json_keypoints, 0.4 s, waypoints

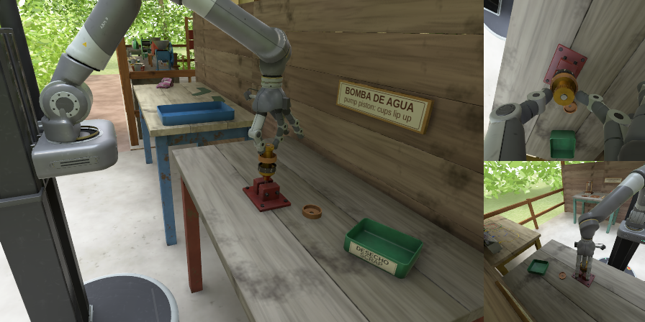R 598 -193 1011, 0 0 -100, 93 36 0, 40, tips 0 -33 176, 30 121 160, 0 30 178, -30 122 159. Camera 184 -966 1334, 36 85 -40, 92 -38 1
{"arm": {"points": [598.6, -192.8, 1131.1, 570.6, -204.0, 1011.2, 626.3, -182.6, 1011.1], "thumb": [0.0, -32.7, 176.0], "index": [30.3, 120.5, 160.0], "middle": [0.0, 30.3, 178.0], "ring": [-30.3, 121.8, 159.3]}}

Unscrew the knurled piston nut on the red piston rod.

{"arm": {"points": [598.5, -193.6, 1131.3, 572.0, -178.9, 1011.4, 624.2, -208.7, 1011.3], "thumb": [0.0, -33.3, 175.8], "index": [30.3, 124.4, 157.0], "middle": [0.0, 30.1, 178.1], "ring": [-30.3, 123.6, 157.4]}}
